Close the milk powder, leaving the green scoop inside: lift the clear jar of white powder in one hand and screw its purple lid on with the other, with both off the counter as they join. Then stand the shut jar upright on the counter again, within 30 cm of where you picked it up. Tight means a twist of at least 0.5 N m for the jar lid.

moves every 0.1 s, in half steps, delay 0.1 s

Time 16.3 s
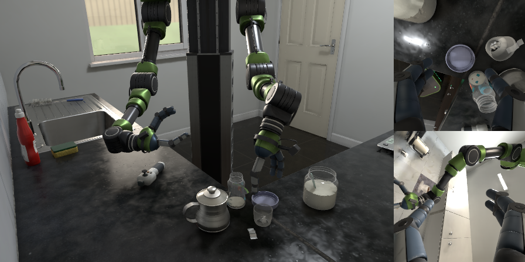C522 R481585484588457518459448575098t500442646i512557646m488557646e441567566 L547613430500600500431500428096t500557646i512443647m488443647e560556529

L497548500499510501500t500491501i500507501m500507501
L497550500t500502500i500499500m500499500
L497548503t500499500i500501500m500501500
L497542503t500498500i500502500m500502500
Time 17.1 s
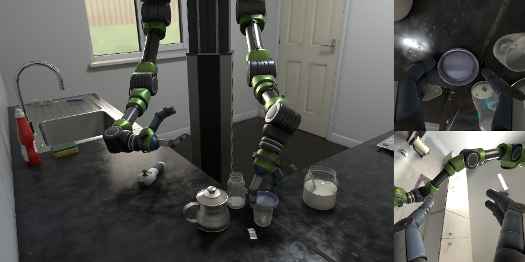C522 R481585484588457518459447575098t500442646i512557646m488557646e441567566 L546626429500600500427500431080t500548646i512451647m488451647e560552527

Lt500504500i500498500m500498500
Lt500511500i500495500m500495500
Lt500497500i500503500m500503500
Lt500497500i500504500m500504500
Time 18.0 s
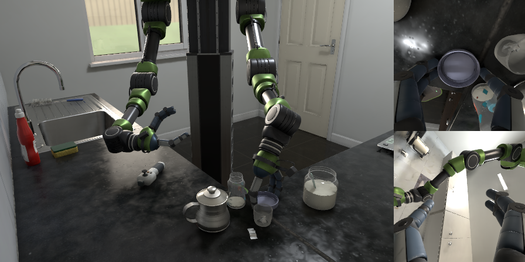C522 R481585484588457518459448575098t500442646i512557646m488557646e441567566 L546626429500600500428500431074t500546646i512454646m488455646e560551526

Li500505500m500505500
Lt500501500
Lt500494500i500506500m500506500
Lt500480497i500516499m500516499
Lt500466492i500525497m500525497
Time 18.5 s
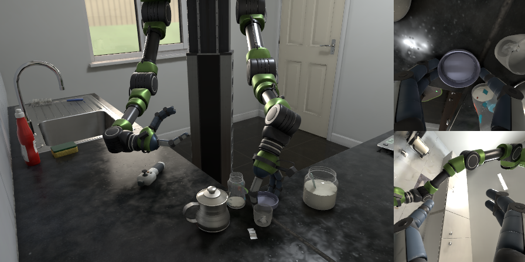C522 R481585484588457518459448575098t500442646i512557646m488557646e441567566 L546626429500600500428500431070t500543645i512455646m488456646e560551526

Lt500466491i500529496m500529496
Lt500466491i500531495m500531495
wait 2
L499486504
L499468504
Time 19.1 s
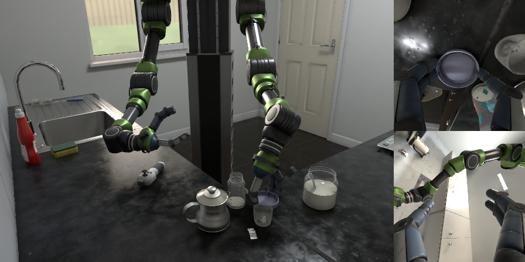C522 R481585484588457518459448575098t500442646i512557646m488557646e441567566 L546626429500600500427500431068t500541645i512456646m488456646e560551526

L499440504
L503418508500496506500
L511400515498490520500
L517392526495484536500
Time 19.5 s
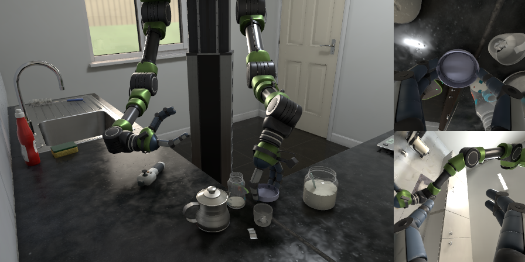C522 R481585484588457518459447575098t500442646i512557646m488557646e441567566 L546616429497600500429497430068t500541645i512456646m488456646e561555529

L511390545490482550500
L494390564487486560500
L470398583483492562500
L446410597481500558500
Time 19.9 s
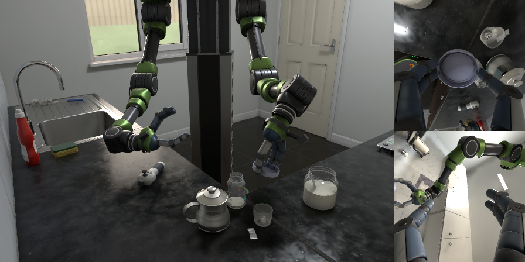C522 R482585484588457518459447575098t500442646i512557646m488557646e441567566 L546599437469595492439474425067t500541645i512456646m488456646e567566540

L427424606480506549500
L415436609481508545500
L408446610484510542500
L403452609487508542500
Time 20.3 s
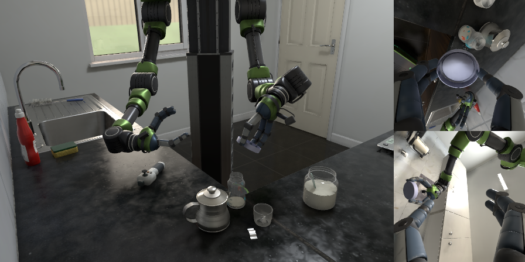C522 R481585484588457518459448575098t500442646i512557646m488557646e441567566 L534588453446583484447451431067t500541645i512456646m488456646e566578556

L402458611488508543500
L400462609491508543500
L399464608493508547500
L396466606493506547500
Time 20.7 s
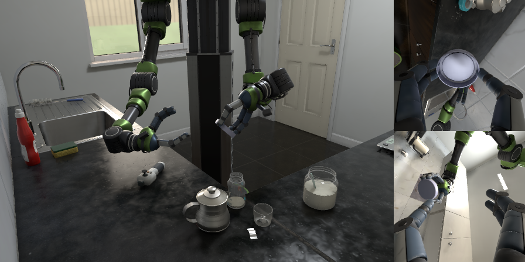C522 R481585484588457518459448575098t500442646i512557646m488557646e441567566 L518581470428567482457437436067t500541645i512456646m488456646e563585573

L396474600493506547500
L396482590493504544500
L405496568495502533500
L419506543496500523500
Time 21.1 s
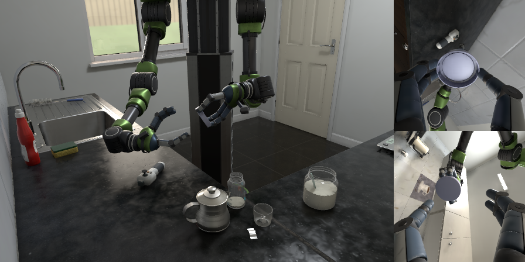C522 R481585484588457518459448575098t500442646i512557646m488557646e441567566 L503578483415550482470427439067t500541645i512456646m488456646e561588585

L445508523
hold
hold
hold
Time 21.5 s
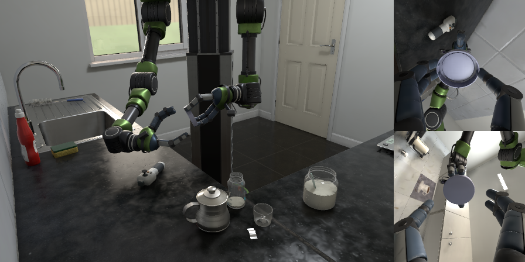C522 R481585484588457518459448575098t500442646i512557646m488557646e441566565 L494579487412543481476424440067t500541645i512456646m488456646e560589591

hold
R513494506500498500500t500503500i500497500m500497500
R526492510t500507501i500494501m500494501
R536488513t500503500i500497500m500497500
R541486515499498499500t500508501i500493501m500493501
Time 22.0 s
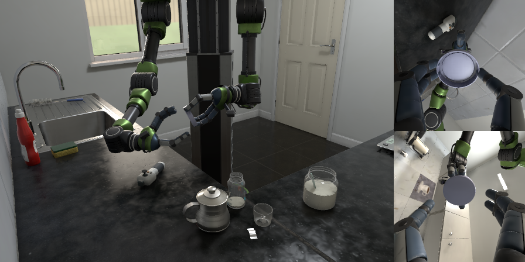C522 R483584484588457518459447574094t500444646i512555646m488555646e442567566 L494579487412543481476424440067t500541645i512456646m488456646e560589591

R538484512t500499500i500501500m500501500
R533484511t500502500i500497500m500497500
R527486508t500502500i500498500m500498500
R523488507t500515499i500488500m500488500
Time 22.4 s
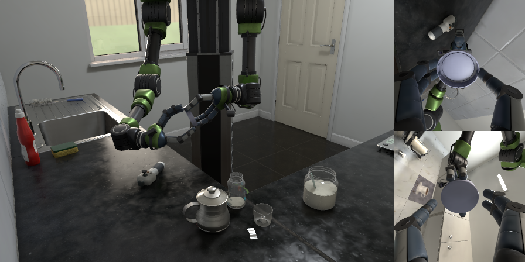C522 R489582486588456519458448574086t500448646i512551647m488551647e445571570 L494579487412543481476424440067t500541645i512456646m488456646e560589591

Rt500502500i500498500m500498500
Rt500514498i500488499m500488499
Rt500493500i500504500m500504500
Rt500499500i500501500m500500499
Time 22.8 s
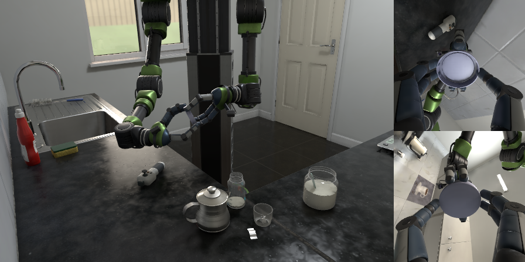C522 R491581486588456519458448574071t500456646i512545647m488544647e446571571 L494579487412543481476424440067t500541645i512456646m488456646e560589591

Rt500512499i500491500m500491500
Rt500528495i500479498m500479498
Rt500537490i500471495m500472495
Rt500534491
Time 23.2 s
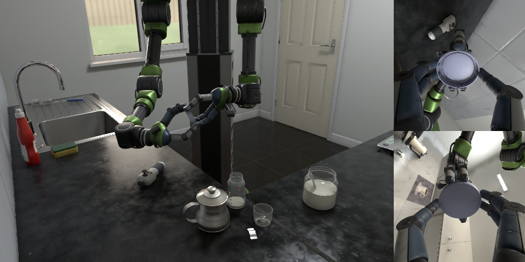C522 R492581486588456519458448574069t500458645i512544647m488543647e446571571 L494579487412543481476424440067t500541645i512456646m488456646e560589591

Rt500535490i500470494m500470494
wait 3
Lt500474495i500524497m500524497
Lt500491499i500508500m500508500
Lt500501500i500499500m500499500
Lt500502500i500498500m500498500
Lt500503500i500497500m500497500
Lt500503500i500496500m500496500
Lt500509500i500494500m500493500
Lt500507501i500497500m500496500
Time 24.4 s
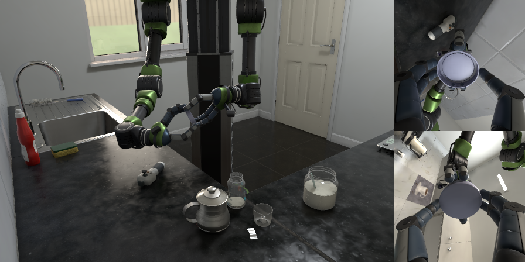C522 R491581486588456519458448574068t500459645i512544647m488543646e446571571 L494579487412543481476424440078t500546645i512451646m488451646e560589591

Li500499500m500499500
Li500501500
R500500503499500501500 L503498503t500504500i500497500m500497500
R493502502497500503500 L514490505t500512500i500488500m500488500
R487506499495500506500 L532484509t500516500i500484500m500484500
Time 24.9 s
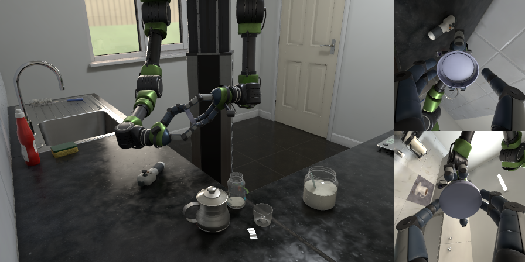C522 R491581486588457520458448574068t500459645i512544647m488543646e446571571 L495579487412543481476424440088t500553646i512448647m488448647e560589591

R489506498489500512500 L553478512494500495500
R496504496483500519500 L570480511487498488500
R507500495476500530500 L583490506472494478500
R515498495471500536500 L591504500460490467500
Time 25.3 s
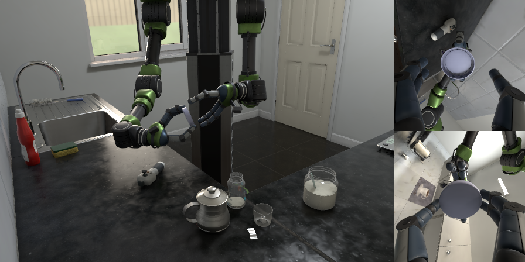C522 R490583486591464522461450577068t500459645i512544647m488543646e445570570 L503576488413545479473422443117t500568646i512434647m488433647e561589593

R522496496466500542500 L599518491449486458500
R527496494462498546500 L605528484443484450500
R534494492458498551500 L610536475441482445500
R542492492455498554500 L616544469443482444500
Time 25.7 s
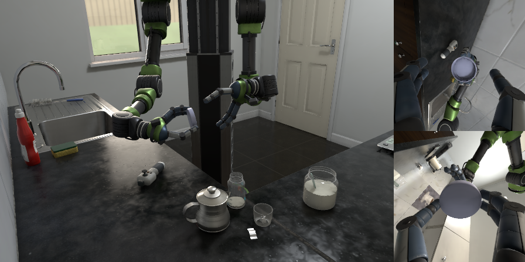C522 R494583485596490527472457586068t500459645i512544647m488543646e447571570 L519579486427555459459417463118t500568646i512434647m488433647e562589598

R553492491452498557500 L618550466446482444500
R559490491452498557500 L620556464450482445500
R569490492451498558500 L620560464454484443500
R576490495450498557500 L618564463457484443500
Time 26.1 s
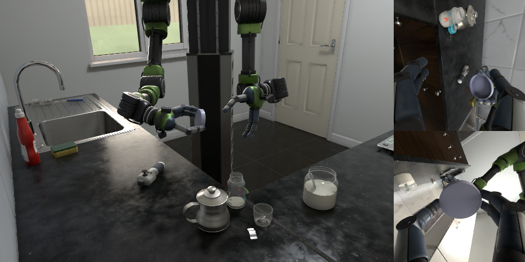C522 R502583483593526526481473594068t500459645i512544647m488543646e452572571 L538587479449558436437424481118t500568646i512434647m488433647e562589601

R583490496450496557500 L614564462458486442500
R586490499448496556500 L608564459460486443500
R589488499449496554500 L600560460460488443500
R588488500448498553500 L594556460461488444500
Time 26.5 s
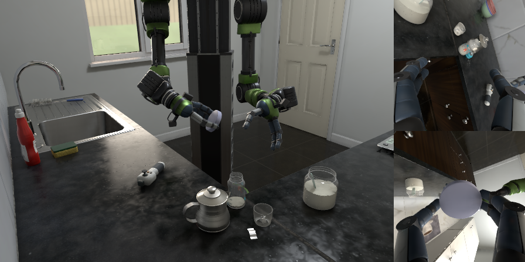C522 R515583481579559516485494599068t500459645i512544647m488543646e460573573 L556598472472553420418443491118t500568646i512433647m488433647e562589600

R588486500448498553500 L585550461461488444500
R587486502447498554500 L580546461461488444500
R587486502447498554500 L571542462463490446500
R587486505446498551500 L567542461464490447500
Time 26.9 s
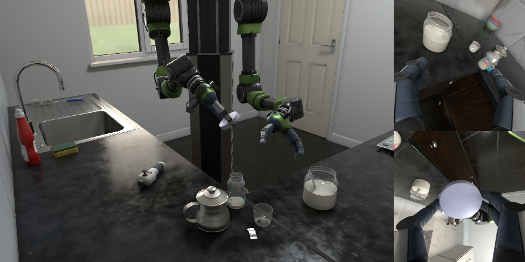C522 R528582481557582497482516597068t500459645i512544647m488543646e471573576 L570606465491540409405468495118t500568646i512434647m488433647e563589598

R583486506449498548500 L563540457466488451500
R578488508452498545500 L557538451469488454500
R567488509458498538500 L543530445477490466500
R554490508467498532500 L529524443486494477500
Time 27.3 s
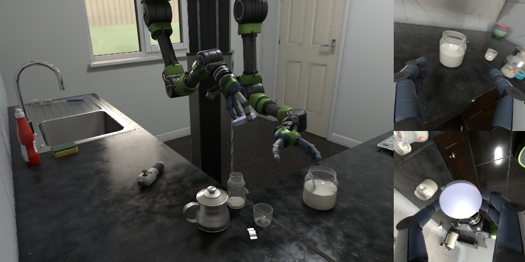C522 R541581480534590474473536590068t500459645i512544647m488543646e480573580 L581612457505523403400493493118t500568646i512433647m488433647e565589592

R533494505477500520500 L514514457492496488500
R516496503488500511500
L501500490
L499498499
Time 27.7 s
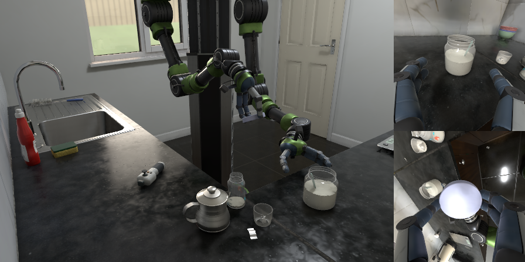C522 R546580480524590463469543585068t500459645i512544647m488543646e483573581 L584615451509518402400500491118t500568646i512434647m488433647e567588587

R499498504
hold
hold
hold
R499500501
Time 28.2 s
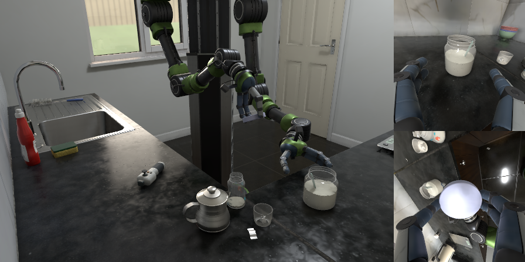C522 R546580481524590463468543585068t500459645i512544647m488543646e483573582 L584615450509518402400500491118t500568646i512434647m488433647e567588587

R497500500
hold
hold
hold
L499502486t500497500i500502500m500503500
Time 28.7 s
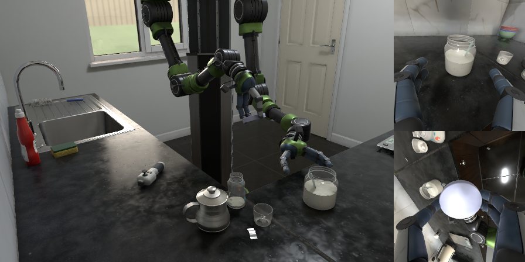C522 R546580480524590463468543585068t500459645i512544647m488543646e483573581 L584615450509518402400500491118t500568646i512434647m488433647e567588587

L501508466t500493502i500506502m500506502
L502512446t500498500i500502500m500502500
L503514436t500492501i500507501m500507501
L505514435t500502499i500498499m500498499
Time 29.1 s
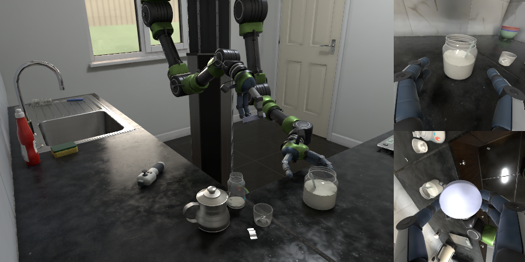C522 R546580480524590463468543585068t500459645i512544647m488543646e483573581 L584616443509517402400500491108t500563646i512438647m488438647e569586579

L505512437t500493501i500505501m500505501
L504508445t500500499i500501499m500501499
L503506454t500492501i500506501m500506501
L503504463t500501499i500500499m500500499
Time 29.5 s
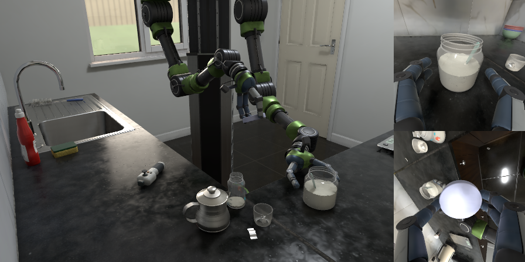C522 R546580480524590463468543585068t500459645i512544647m488543646e483573581 L585618435509518402400500491102t500560646i512441647m488441647e571584571

L502504470t500496500i500503500m500503500
Lt500483500i500514501m500514501
Lt500498500i500502500m500502500
L499498499t500487500i500511500m500511500
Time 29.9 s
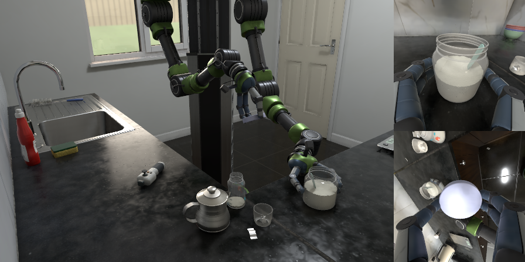C522 R546580480524590463468543585068t500459645i512544647m488543646e483573582 L585619430509518402400500491084t500549647i512449648m488449648e573581564

Lt500503499i500497499m500497499
Lt500488499i500508500m500508500
Lt500474496i500519499m500519499
Lt500464492i500528497m500528497
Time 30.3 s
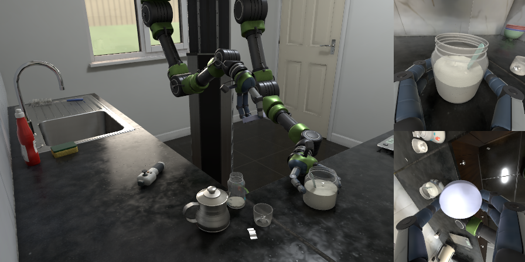C522 R546580480524590463468543585068t500459645i512544647m488543646e483573582 L585619430509518402400500491080t500547646i512449647m488450647e573581564

Lt500464492i500529497m500529497
Lt500465491i500530496m500530496
Lt500465492i500531496m500531496
hold
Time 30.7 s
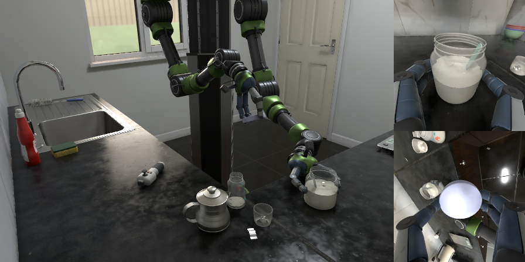C522 R546580480524590463468543585068t500459645i512544647m488543646e483573582 L585619430509518402400500491076t500544645i512450647m488451647e573581564

hold
hold
hold
hold
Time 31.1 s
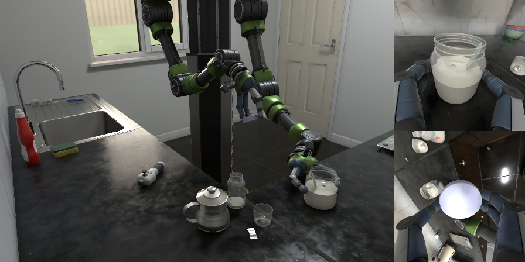C522 R546580480524590463468543585068t500459645i512544647m488543646e483573582 L585619430509518402400500491076t500544645i512450647m488451647e573581564

hold
hold
hold
hold
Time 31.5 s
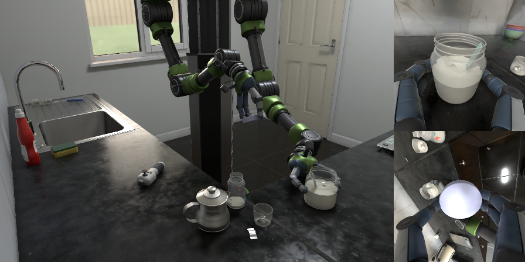C522 R546580480524590463468543585068t500459645i512544647m488543646e483573582 L585619430509518402400500491076t500544645i512450647m488451647e573581564

hold
hold
hold
hold
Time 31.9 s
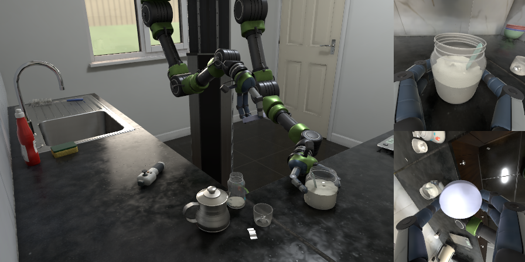C522 R546580480524590463468543585068t500459645i512544647m488543646e483573582 L585619430509518402400500491076t500544645i512450647m488451647e573581564

hold
Rt500534491
hold
hold
